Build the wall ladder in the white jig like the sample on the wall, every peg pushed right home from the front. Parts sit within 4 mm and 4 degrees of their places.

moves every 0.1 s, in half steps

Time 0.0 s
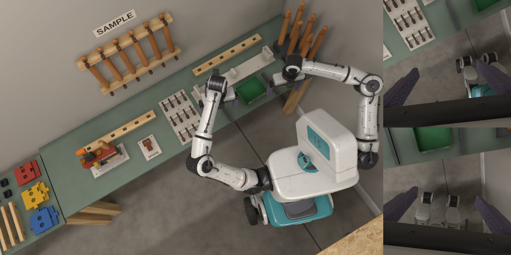C570 R571835404500600500598500520128e642779383 L494810373500600500598500521128e476767305

hold
R500494500 L500496500
R500482500e500482500 L500482500e500482500
R500466500e500464500 L500466500e500464500
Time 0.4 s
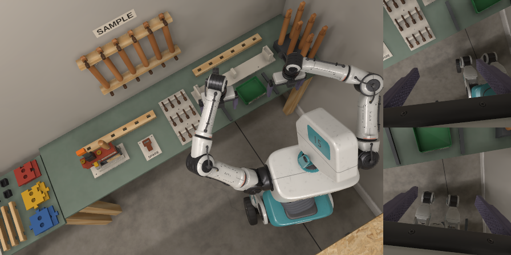C570 R571832404500600500598500520128e642778383 L494807373500600500598500521128e476766305

R500454500e500456500 L500454500e502456501
R500450500e498456499 L500450500e504456501
R500454500e498458499 L500452500e502456501
R500456500e500458500 L500456500e500458500
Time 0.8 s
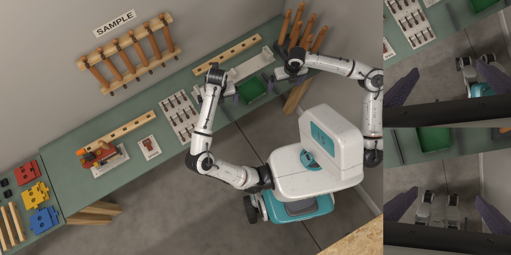C570 R571823404500600500598500520128e641768382 L494797373500600500598500521128e476756305

R500460500e500458500 L500460500e500458500
R500462500e500458500 L500462500e498460499
R500470500e501462503 L500470500e496462499
R500484500e503476503 L500486500e494476498
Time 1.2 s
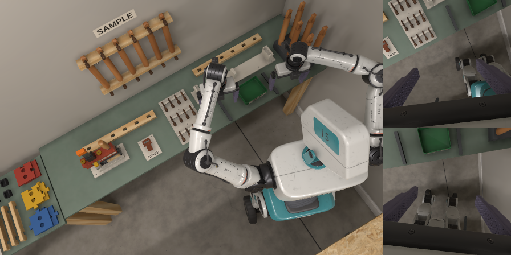C570 R571814404500600500598500520128e641759382 L494789373500600500598500520128e476747305

hold
L500500500
hold
hold
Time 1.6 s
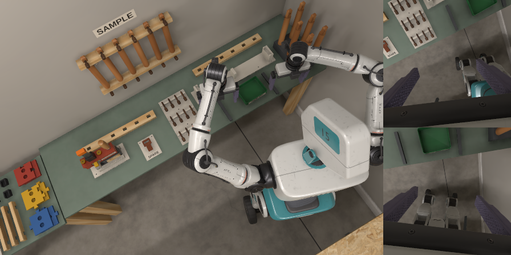C570 R571814404500600500598500520128e642758383 L494789373500600500598500521128e475746304

hold
B500500504
B500500514
B499500525
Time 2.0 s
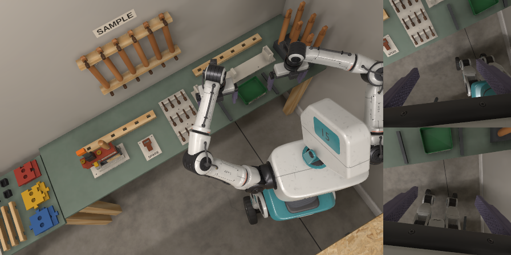C570 R568814404500600500597500523128e640758384 L492789370500600500597500523128e475746303

R496500499 L496500499 B499500536
B499500546
B499500555
B499500562
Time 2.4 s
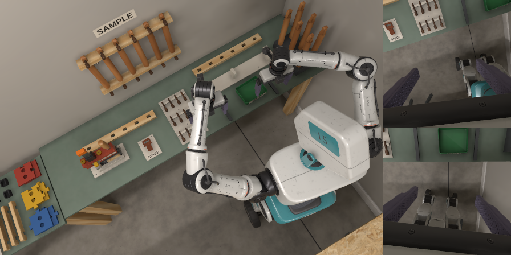C570 R552814399500600500593500537128e628758389 L482789355500600500593500537128e475746287

L499500497 B499500568
B498500573
B498500576
B498500578
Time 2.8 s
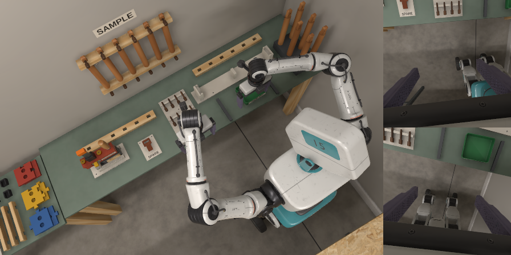C570 R529814387500600500582500557128e606758395 L471789328500600500582500557128e480746261

B498500577
B499500574
B499499570
R500500500 B499499565
